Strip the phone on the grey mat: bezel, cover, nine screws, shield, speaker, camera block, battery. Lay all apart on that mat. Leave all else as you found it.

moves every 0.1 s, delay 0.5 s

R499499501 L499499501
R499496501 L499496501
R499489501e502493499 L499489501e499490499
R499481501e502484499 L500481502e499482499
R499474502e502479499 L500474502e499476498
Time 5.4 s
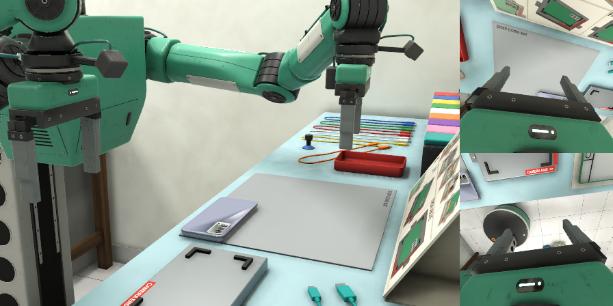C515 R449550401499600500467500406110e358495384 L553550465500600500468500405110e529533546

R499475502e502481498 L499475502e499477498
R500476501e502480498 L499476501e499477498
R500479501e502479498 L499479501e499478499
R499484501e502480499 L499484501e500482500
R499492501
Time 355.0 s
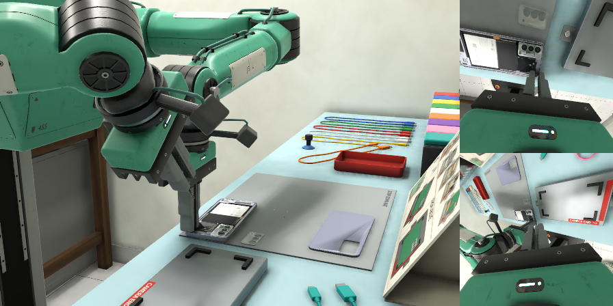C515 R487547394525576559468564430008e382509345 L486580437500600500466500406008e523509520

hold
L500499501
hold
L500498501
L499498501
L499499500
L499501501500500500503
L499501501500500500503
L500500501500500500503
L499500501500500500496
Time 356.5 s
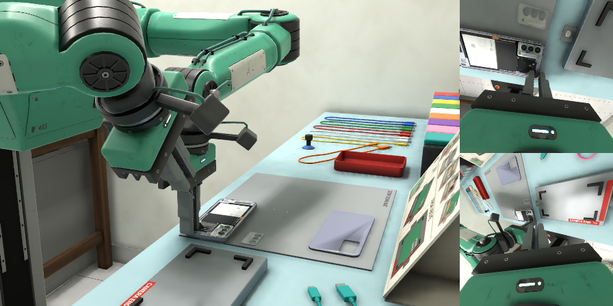C515 R487547395525576559468564430008e382509345 L486580436500600500465500406011e523509520

hold
hold
hold
hold
L500500501499500500508
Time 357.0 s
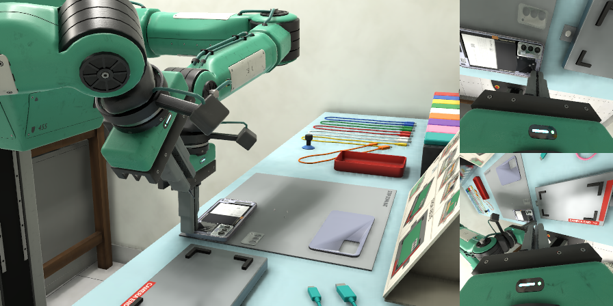C515 R487547394525576559468564430008e382509345 L486580436500600500466500406003e523509520

hold
L500500501500500500500
hold
L499500501500500500508
hold
hold
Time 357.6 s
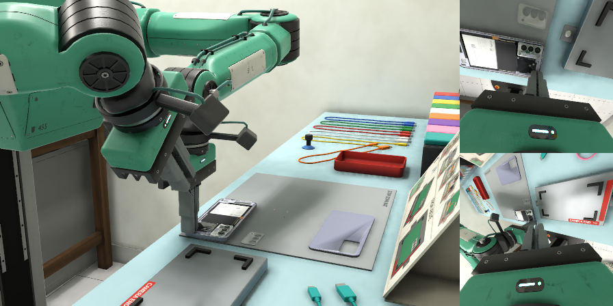C515 R487547394525576559468564430008e382509345 L486580436500600500466500406002e523509520

hold
L499498501
L499496501
L500496501
hold
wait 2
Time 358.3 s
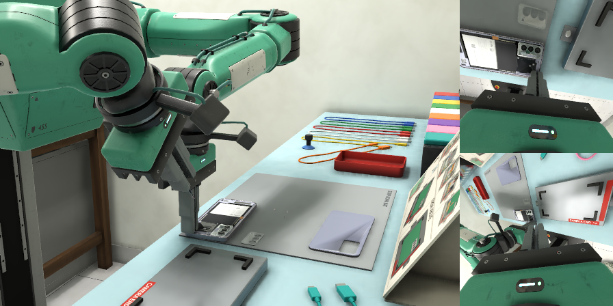C515 R487547395525576559468564430008e382509345 L486580436500600500466500406002e523509520

hold
L507495504
L515491507
L525492510
L532497512
L536500513
L536500513
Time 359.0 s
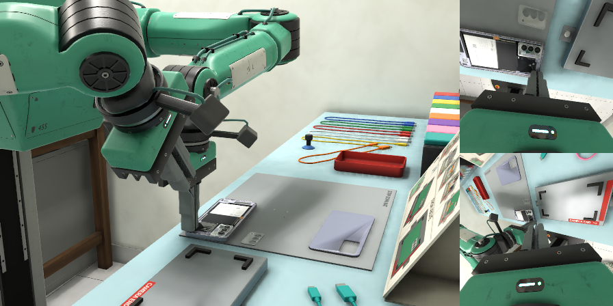C515 R487547394525576559468564430008e382509345 L486579436500600500466500406002e523509520

L536500513e506499518
L535500513e505498517
L535501513e504498517
L534503513e504502515
L526507510
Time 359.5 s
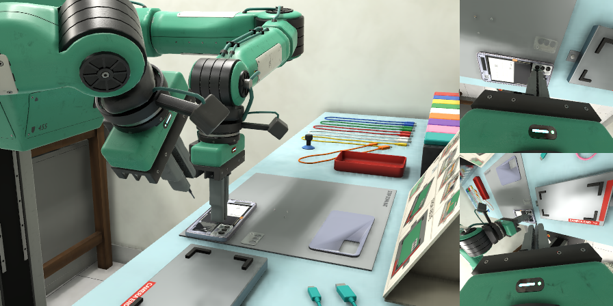C515 R487547395525576559468564430008e382509345 L499577441499600500466500406002e526508529

L516510507
L507509504
L502505502
L500502501
hold
